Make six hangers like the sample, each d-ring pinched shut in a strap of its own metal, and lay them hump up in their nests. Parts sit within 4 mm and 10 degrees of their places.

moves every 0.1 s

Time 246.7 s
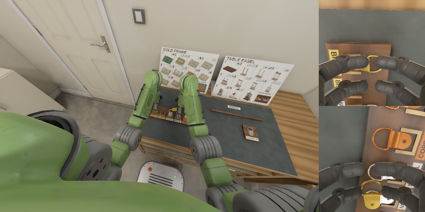C556 R537657345500600500500500400010t518484629i518510627m482520631r482479631e547612271 L493656351500600500525500597008t518512631i518488631m482488631r482512631e467616282

R470499518500456500500i500501500 L470497477500494500500
R470499518501455500500 L472497478500494500500
R471500517501456501500 L476497481500495501500
R471499518501456501500 L482498485499496501500
R472499517501457501500t500500499i500499500m500491496 L490499491
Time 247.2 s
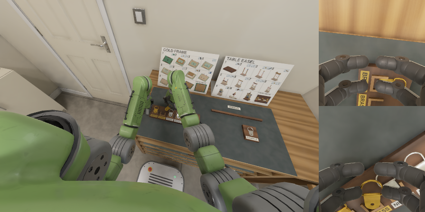C556 R522657355501600500571499429011t518484629i518511627m482520631r482479631e540606281 L481655342500600501516499599008t518512631i518488631m482488631r482512631e462617270

R474500516501460500500
R479500513501467500500 L500499499
R485499509501476500500t500501500r500510496
R492499504501487501500i500499499
hold
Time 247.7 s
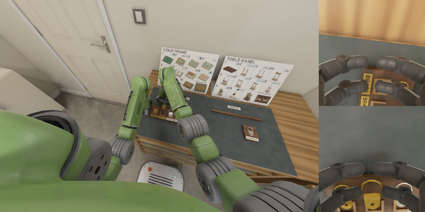C556 R513657361501600500596499474009t518484628i518509627m482520631r482479631e535600287 L480655341500600500515500599008t518512631i518488631m482488631r482512631e462616269

hold
R501499498500500500500t500499500i500501500r500509496
R501499499i500501501
hold
hold
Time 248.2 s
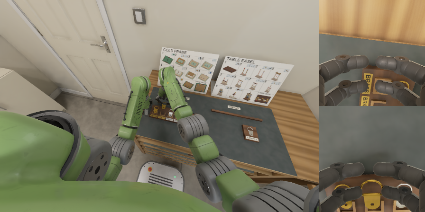C556 R513657361501600500597500474010t518484628i518510627m482520631r482479631e535600287 L480655341500600500515500599008t518512631i518488631m482488631r482512631e462616270

hold
R501505497
R502511496500501500500
R501514496
R501512497
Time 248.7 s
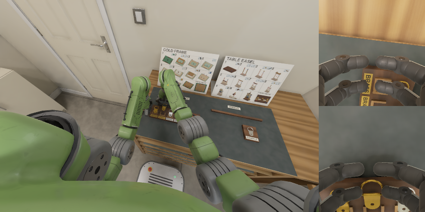C556 R513661360501600500596499473010t518484628i518510627m482520631r482479631e535602286 L479655341500600500515500599008t518512631i518488631m482488631r482512631e462616270

R500509496i500499500
R499506494
R498503492
R498501490
R498500489
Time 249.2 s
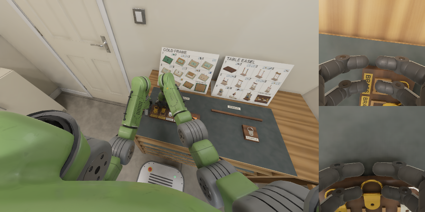C556 R512664357501600500596499473009t518484628i518509627m482520631r482479631e535605284 L479655341500600500515500599008t518512631i518488631m482488631r482512631e462616270

R498500488i500501500
R498500489t500497501i500505501m500495497r500505497
R498499492t500491502i500514503m500504499r500497499
R499500494t500487504i500519503m500509500r500492500
R500499497t500489503i500516502m500510500r500491500
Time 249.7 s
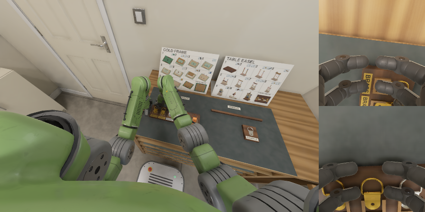C556 R511664353501600500596499473034t518473631i518524630m482525630r482475630e535607280 L480655341500600500515500599008t518512631i518488631m482488631r482512631e462616270

hold
Rm500503500r500497500
Rt500500499
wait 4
R502499499
hold
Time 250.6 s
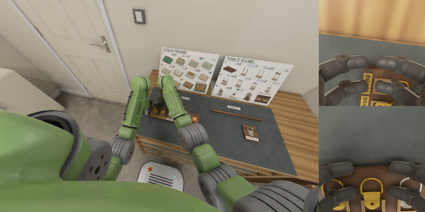C556 R511664353501600500596499473044t518470631i518530631m482530630r482470630e535607280 L480655341500600500515500599008t518512631i518488631m482488631r482512631e462616270

hold
Re501496499
hold
R500499498t500504500i500497500m500497500r500503500 L499499499t500503500i500497500m500497500r500503500
R499493499t500503499i500498499m500498499r500502499 L494497499500498500500t500509500i500491500m500492500r500508500
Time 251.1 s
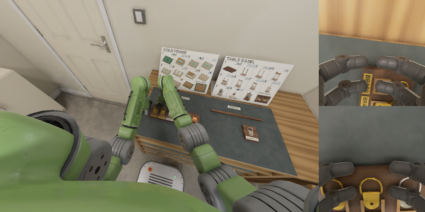C556 R511664353501600500596499473041t518472631i518529631m482529630r482471630e535606280 L479655341500600500515500599011t518513631i518487631m482486631r482513631e462616270

R496487500t500504498i500494498m500494498r500506498 L488494500500496500500t500514500i500486500m500487500r500513500
R488484504t500499500i500499500m500499500r500501500 L481490501500494500500m500489500
R479487506500499501500t500501500i500497500m500497500r500503500 L476488501500493500500
R475491507t500500501i500500501m500500501r500500501 L476488501500492500500
R476495506t500501500i500498500m500498500r500502500 L478489501500492500500
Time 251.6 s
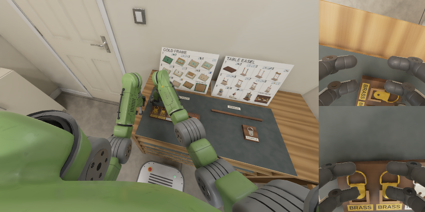C556 R503658356500600500597500474036t518474630i518525630m482525630r482475630e532602284 L469650342501600500503500600036t518526631i518474631m482474631r482525631e460613270

R482497505i500501501m500501501r500499501 L482491500500494501500
R487497503 L487493500500496501500
R494498501 L493495499
R498499499
R500499499
L501500499
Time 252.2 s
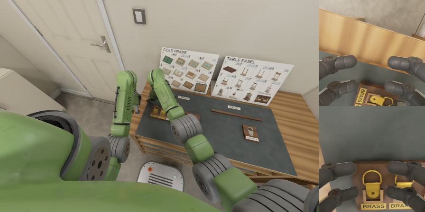C556 R498658358500600500597500474036t518474630i518526631m482526631r482474631e528599287 L464648342500600500498500600037t518526631i518474631m482474631r482525631e459611270

R501501499501499500500t500502500i500498500m500498500r500502500
R501508499500498500500i500496499m500497499r500503499
R500516498500497500500i500498500m500498500r500502500
R500517498t500501500i500497499m500497499r500503499
R500514498i500498500m500498500r500502500
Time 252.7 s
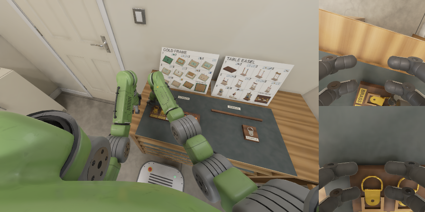C556 R498663357500600500597500477031t518476630i518523630m482524630r482477630e528602286 L464648342500600500498500600037t518526631i518474631m482474631r482525631e459611270

R500507499t500504500i500495500m500496500r500504500
Rm500496501r500504501
R501500499t500504500i500496500m500496500r500504500
R501500499t500503500i500497500m500501500r500499500
R501500499t500503501
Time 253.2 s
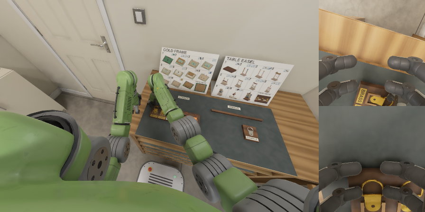C556 R497665358500600500597500477021t518481630i518518630m482521631r482479631e528602286 L464648342500600500498500600037t518526631i518474631m482474631r482525631e459611270

Rt500499500m500498499r500502499
R501499499t500500499i500496498m500494498r500506498
R501498499m500493498r500507498
R501498498t500502499i500496498m500493498r500507498
R501497498t500502499i500497499m500492498r500508498
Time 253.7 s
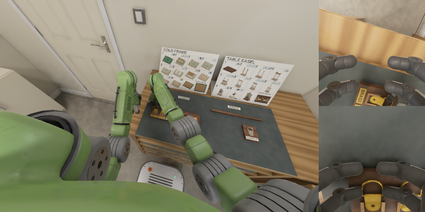C556 R497665358500600500597500477015t518482630i518513628m482521631r482479631e528602286 L464648342500600500498500600037t518526631i518474631m482474631r482525631e459611270

R500498497t500502499i500497499m500491497r500509497
Rt500502499
Rt500498500i500503500m500495497r500505497
R501499498t500491502i500512502m500503499r500497499
Rt500487503i500518503m500509500r500491500
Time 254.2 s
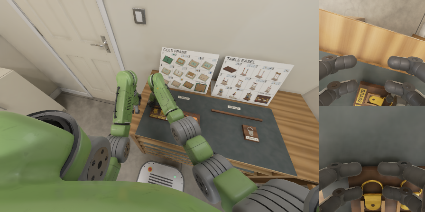C556 R497664357500600500597500477023t518478630i518518629m482522630r482479630e528603286 L464648342500600500498500600037t518526631i518474631m482474631r482525631e459611270

Rt500489502i500515502m500510500r500490500
Rm500507500
Rr500497500
Rt500500499
hold
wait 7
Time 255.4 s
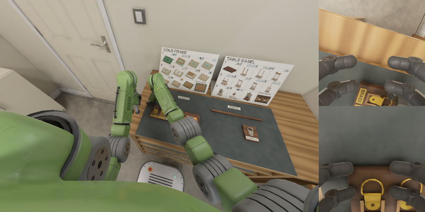C556 R497664357500600500597500477043t518470630i518530630m482530630r482470631e528603286 L464648342500600500498500600037t518526631i518474631m482474631r482525631e459611270

R501492499
R501483499
R501472498500499500500
R501466494500498500500
R503466478500497500500
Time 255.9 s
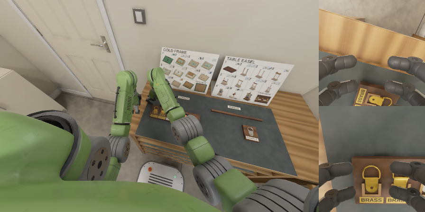C556 R498653356500600501598501479043t518470630i518530630m482530630r482470631e528599285 L464648342500600500498500600037t518526631i518474631m482474631r482525631e459611270

R506473460500497500500
R509485444500496500500
R511494438499496499500
R511500438499496499500
R509500443498496499500
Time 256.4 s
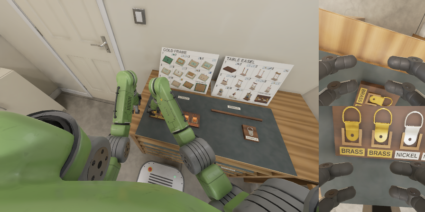C556 R502647328499600502599501485043t518470630i518530630m482530630r482470631e535604263 L464648342500600500498500600037t518526631i518474631m482474631r482525631e459611270

R508501451498497500500e514511463
R507501459498497500500e512514471
R505501467
R503500475499498499500
R502500486
